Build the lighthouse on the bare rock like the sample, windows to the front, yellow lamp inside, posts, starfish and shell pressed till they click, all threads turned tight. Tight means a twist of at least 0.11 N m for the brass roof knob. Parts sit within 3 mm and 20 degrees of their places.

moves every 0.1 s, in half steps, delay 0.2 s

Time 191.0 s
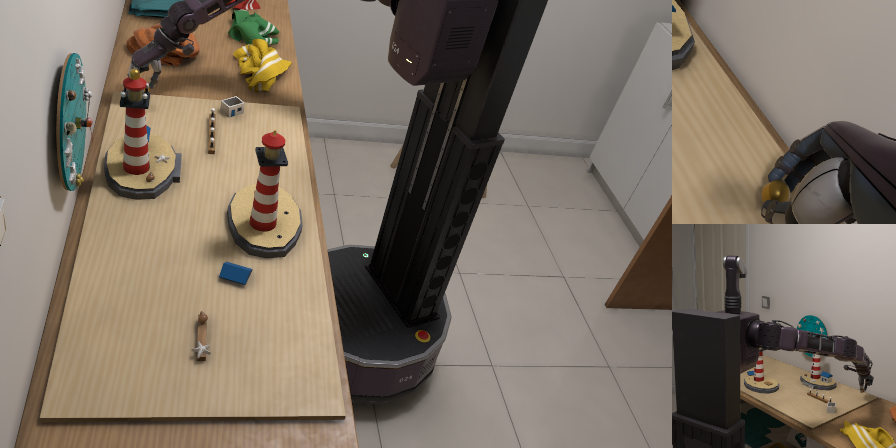C540 R415741649500600499409500460013t513527604i520553605m505554605r491535547l482535543e490669685

R502492499
R502484499r500501499e499480498
R504470500e499468498
R503458498e499458498
R504450500e501456502
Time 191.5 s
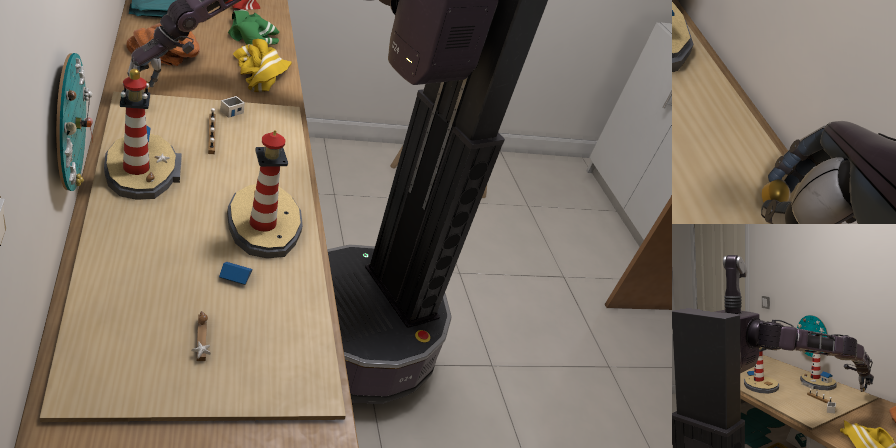C540 R414740649500600499409500460013t513527604i520553605m505554605r491535547l482535543e490668685

R504442500e500450504
R504442500e500448504
R503448498e500450500
R503450498e500452500
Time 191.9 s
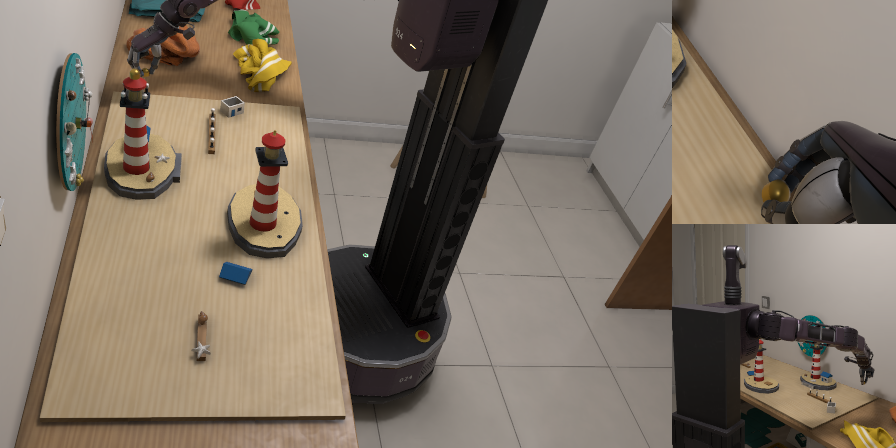C540 R415728649500600499409500460013t513527604i520553605m505554605r491536547l482535543e490656686

R502452499e500454500
R503454501e500458500
R503454501e500456500
R503452498e501456502
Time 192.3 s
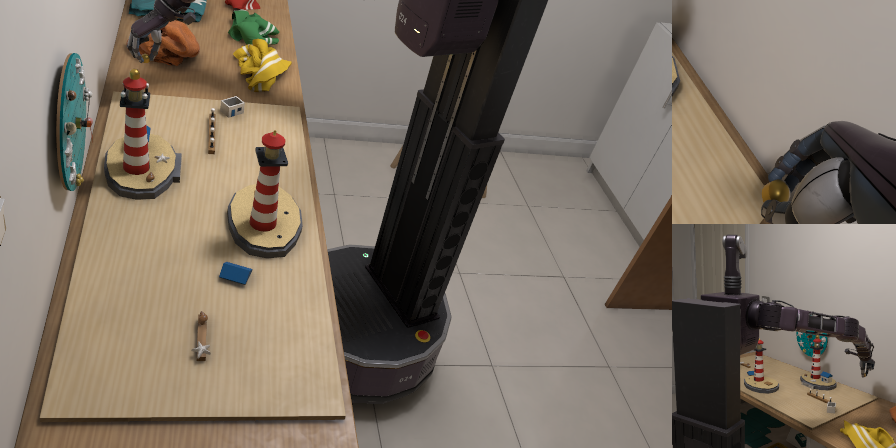C540 R414720649500600499409500460013t513527604i520553605m505554605r491536547l482535543e490649686

R503456498e500460500
R503456498e500458500
R504458500e500460500
R503454498e500458500
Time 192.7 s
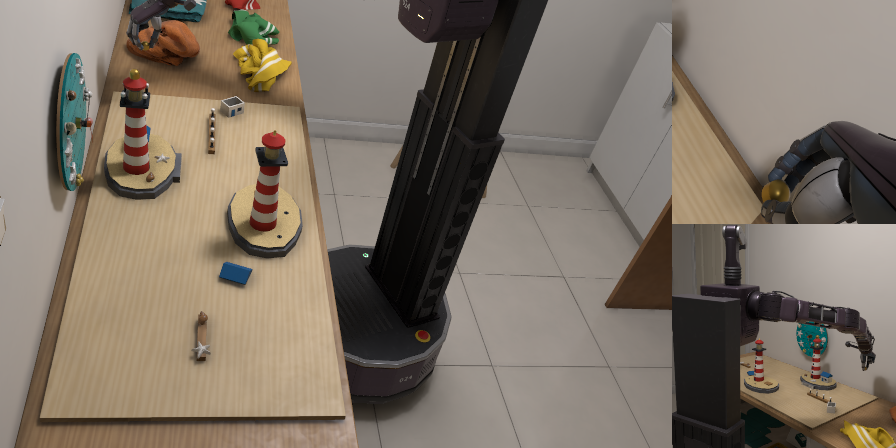C540 R414712649500600499409500460013t513527604i520553605m505554605r491536547l482535543e490640686

R504454500e501456502
R503454498e500458500
R503454498e500458500
R504454500e500458500
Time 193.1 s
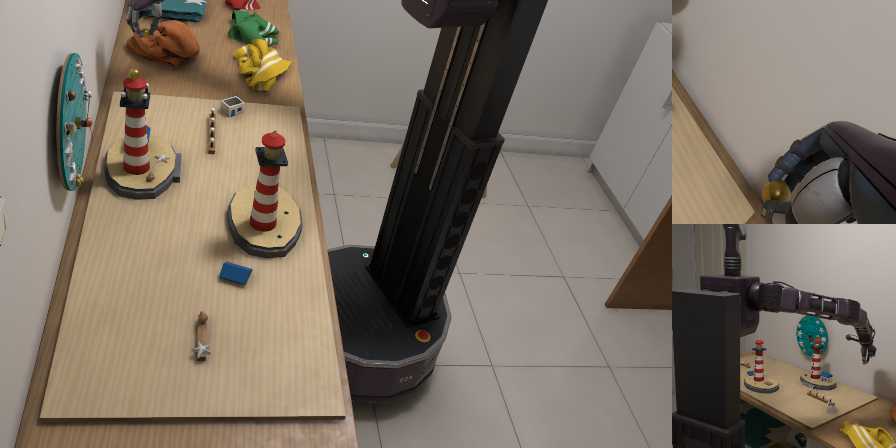C540 R415703649500600499409500460013t513527604i520553605m505554605r491536547l482535543e490632686

R504450500e500454500
R504452500e500454500
R503458498e500458496
R503470498e498468494
